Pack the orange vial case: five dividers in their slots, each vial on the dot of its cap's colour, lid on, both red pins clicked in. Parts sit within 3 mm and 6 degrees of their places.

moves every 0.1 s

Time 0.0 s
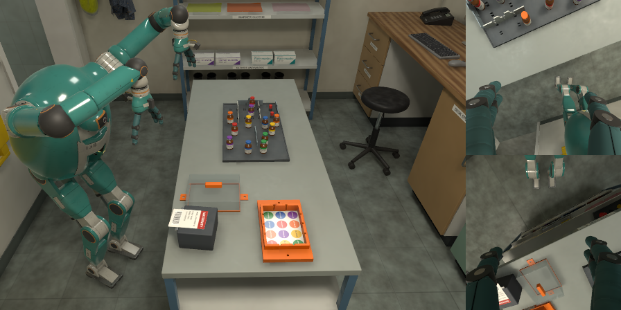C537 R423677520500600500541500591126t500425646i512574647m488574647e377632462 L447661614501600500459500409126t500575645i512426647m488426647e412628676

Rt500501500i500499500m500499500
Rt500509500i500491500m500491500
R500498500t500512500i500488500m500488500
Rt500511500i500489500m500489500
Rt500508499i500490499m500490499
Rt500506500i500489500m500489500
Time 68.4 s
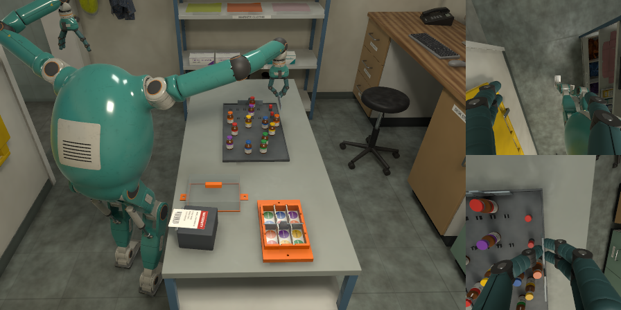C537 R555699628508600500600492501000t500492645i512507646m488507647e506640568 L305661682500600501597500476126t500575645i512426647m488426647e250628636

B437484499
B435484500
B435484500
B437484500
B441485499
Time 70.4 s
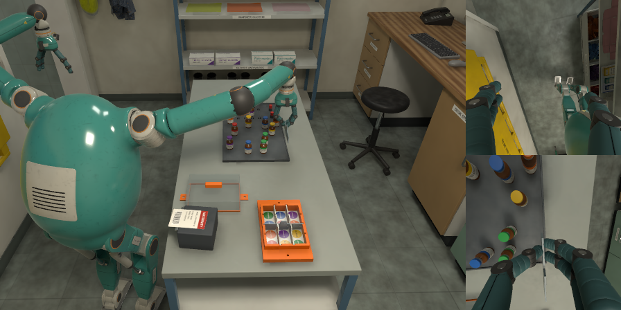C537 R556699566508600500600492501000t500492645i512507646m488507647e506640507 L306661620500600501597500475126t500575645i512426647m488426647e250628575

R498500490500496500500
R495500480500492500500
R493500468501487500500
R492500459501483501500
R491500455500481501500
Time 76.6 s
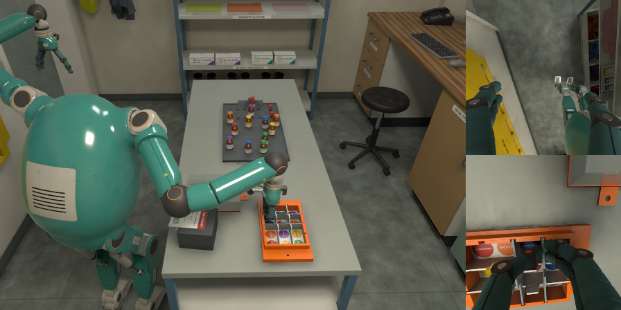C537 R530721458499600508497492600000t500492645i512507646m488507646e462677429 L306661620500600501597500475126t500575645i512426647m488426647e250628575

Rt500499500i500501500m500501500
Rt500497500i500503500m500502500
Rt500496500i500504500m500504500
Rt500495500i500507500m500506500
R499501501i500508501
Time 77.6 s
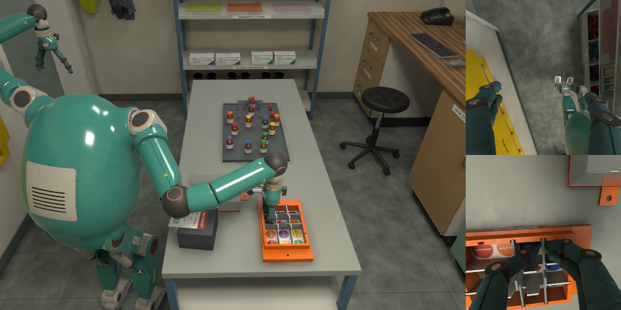C537 R530721458499600508498492600013t500484645i512515646m488515646e461677429 L306661620500600501597500475126t500575645i512426647m488426647e250628575

R499496501i500505502
R499489501
R499478501i500503501
R499464500
R499460499i500498499
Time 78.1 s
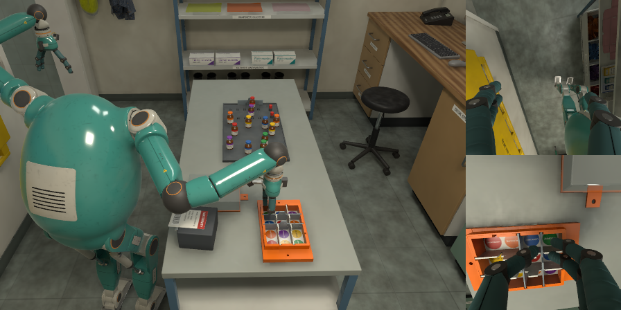C537 R530710458499600508497492600015t500484645i512519648m488515646e462673429 L305661620500600501597500475126t500575645i512426647m488426647e250628575

R500466500i500496499
R501477500
R501489500
hold
hold
B502500500
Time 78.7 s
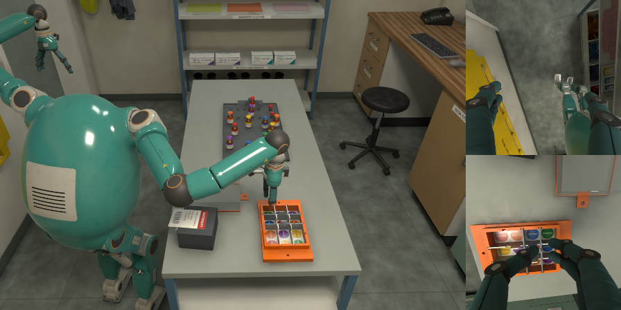C537 R530702458499600508498492600013t500484645i512516647m488515646e464667429 L306661620500600501597500475126t500575645i512426647m488426647e250628575

B510503500
R500500501 B523506500
B537509500
B548512500
B556515500
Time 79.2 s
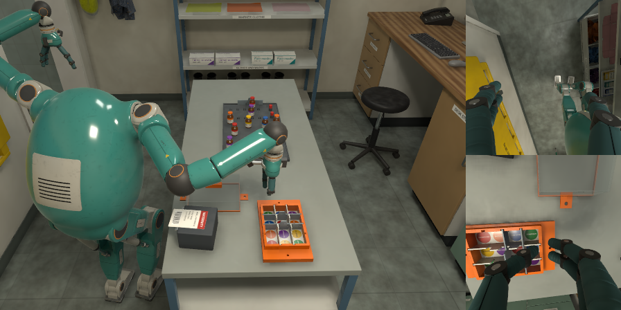C537 R530702472499600508498492600013t500484645i512515647m488515646e464667444 L306661635500600501597500475126t500575645i512426647m488426647e250628590

B559516500
B559515500
B557514500
B550513500
B541510500
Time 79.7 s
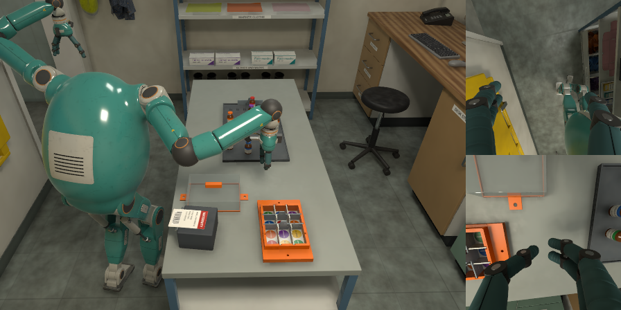C537 R530702502499600508498492600013t500484645i512515647m488515646e464667475 L305661665500600501597500475126t500575645i512426647m488426647e250628622

B529507500
B515504500
hold
hold
hold
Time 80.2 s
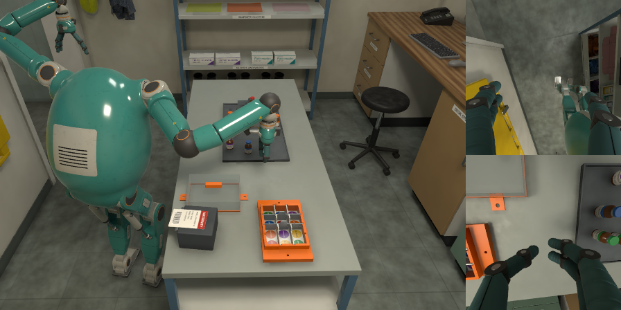C537 R530702512499600508498492600013t500484645i512515647m488515646e464667484 L305661675500600501597500475126t500575645i512426647m488426647e250628630

hold
hold
hold
hold
R500500511
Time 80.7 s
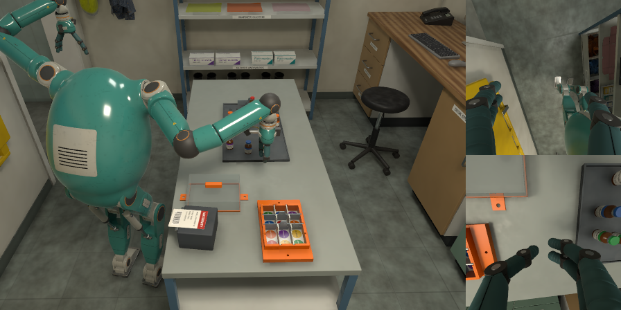C537 R530702512499600508498492600013t500484645i512515647m488515646e464667484 L305661675500600501597500475126t500575645i512426647m488426647e250628630

R501500525
R502500538
R502500547
R501500552
R501499553
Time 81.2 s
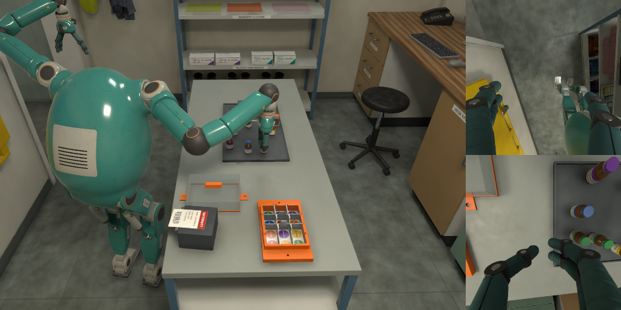C537 R530702533499600508497492600013t500484645i512515647m488515646e472667488 L305661675500600501597500475126t500575645i512426647m488426647e250628630

R501500553
R502500552
R502500552
R501499552
R501500553
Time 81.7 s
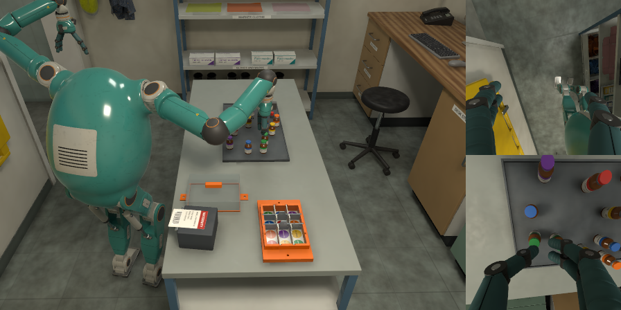C537 R531702561499600508498492600013t500484645i512515647m488515646e487664501 L305661675500600501597500475126t500575645i512426647m488426647e250628630

R502500553
R502499552500501500500
R501499552
R501500552
R501500552
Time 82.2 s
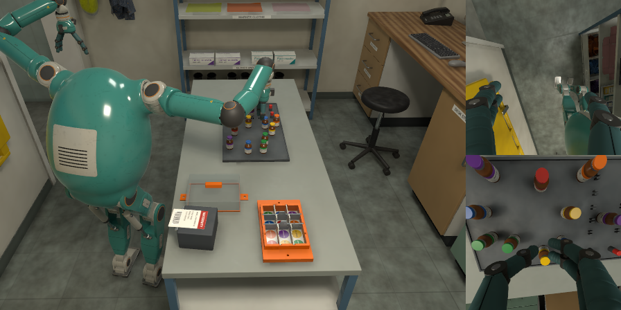C537 R532702590499600507498493600013t500484645i512515647m488515646e500658520 L305661675500600501597500475126t500575645i512426647m488426647e250628630

R502499553e515480540
R502499553e512479541
R501500552e509477544
R501500552501500499500
R501500552
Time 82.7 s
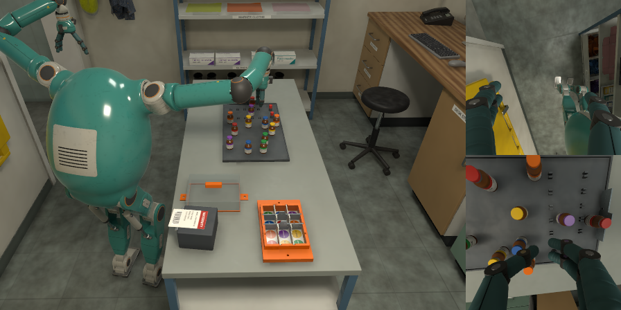C537 R533701615499600507498493600013t500484645i512515647m488515646e506647544 L305661675500600501597500475126t500575645i512426647m488426647e250628630

R501499553
R501500553
R501501552
R501504551
R501508548
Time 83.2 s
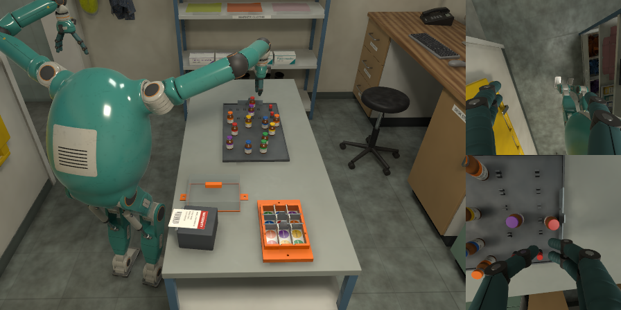C537 R533702646500600507499492600013t500484645i512515647m488515646e502636574 L305661675500600501597500475126t500575645i512426647m488426647e250628630

R501513536
R501515522
R501510509
hold
R500500500
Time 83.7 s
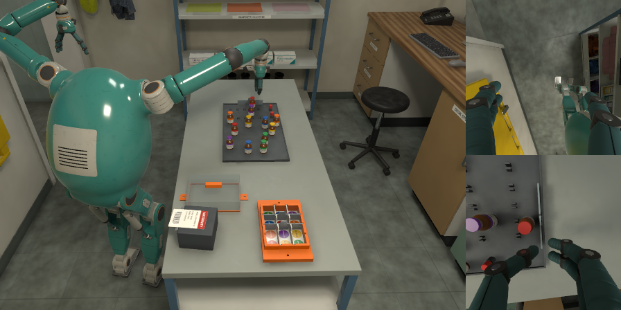C537 R534707657500600508498492600013t500484645i512515647m488515646e498638587 L305661675500600501597500475126t500575645i512426647m488426647e250628630

hold
R500502500
R499509499500501500500
R499517499
R499523499
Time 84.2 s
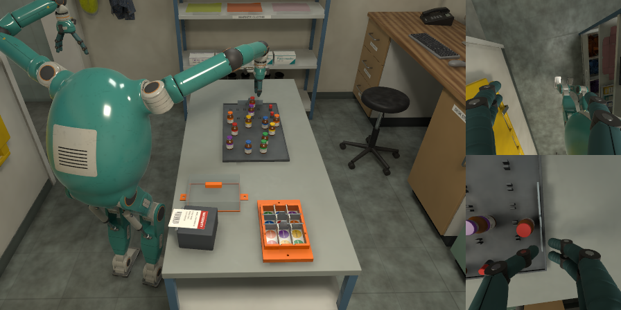C537 R534711657500600508499492600013t500484645i512515647m488515646e499639587 L305661675500600501597500475126t500575645i512426647m488426647e250628630

R499525500
R500521500
R500514500
hold
R500502500
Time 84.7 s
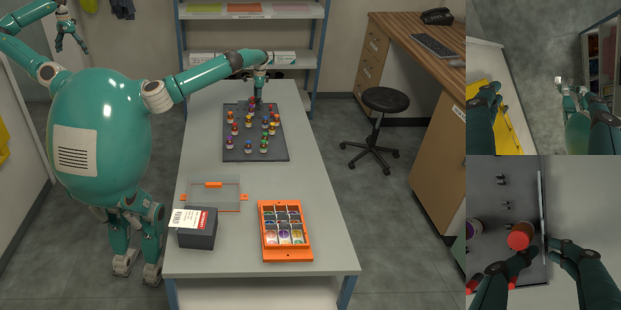C537 R533720657500600508499492600013t500484645i512515647m488515646e499641589 L305661675500600501597500475126t500575645i512426647m488426647e250628630

hold
hold
Rt500504500i500496500m500496500
Rt500505500i500495500
Rt500505500i500495500m500495500
Rt500505500i500495500m500495500
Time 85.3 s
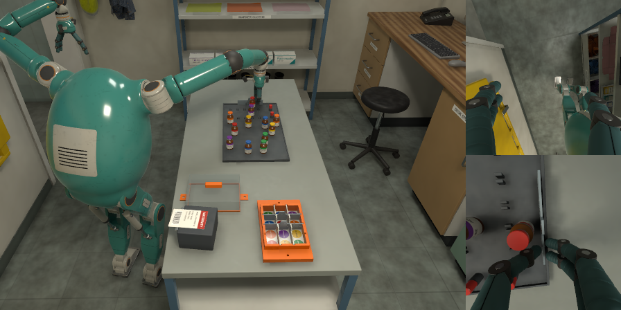C537 R533720657500600508499492600005t500489645i512511647m488511646e499641589 L305661675500600501597500475126t500575645i512426647m488426647e250628630

Rt500505500i500495500m500495500
Rt500505500i500495500m500495500
Rt500502499i500498499m500499499
Rt500506496i500495497m500495497
Rt500511494i500492496m500492496
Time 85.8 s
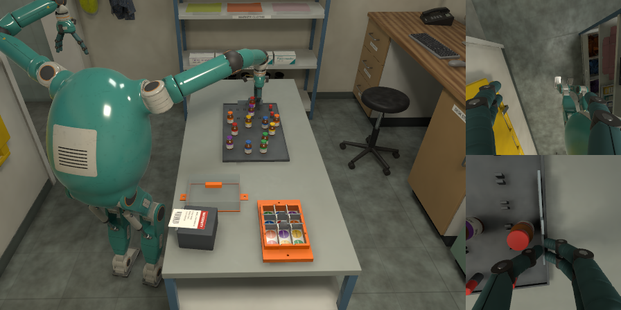C537 R533720657500600508499492600000t500491646i512508647m488508646e499641589 L305661675500600501597500475126t500575645i512426647m488426647e250628630

Rt500513494i500491496m500491496
hold
Ri500491496m500491496
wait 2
R500490500
R500479500
R500465500
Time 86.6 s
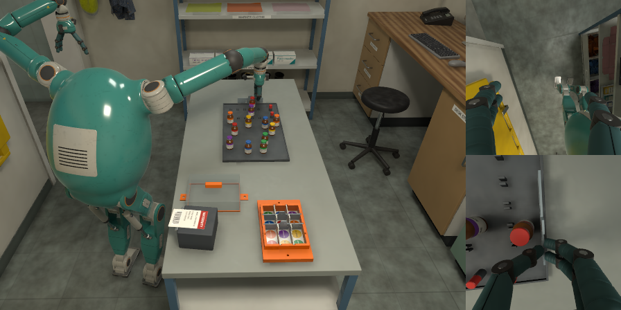C537 R533717657500600508499492600000t500493645i512508646m488508646e499640588 L305661675500600501597500475126t500575645i512426647m488426647e250628630

R500457499
R500460499
R500470500
R500484500
hold
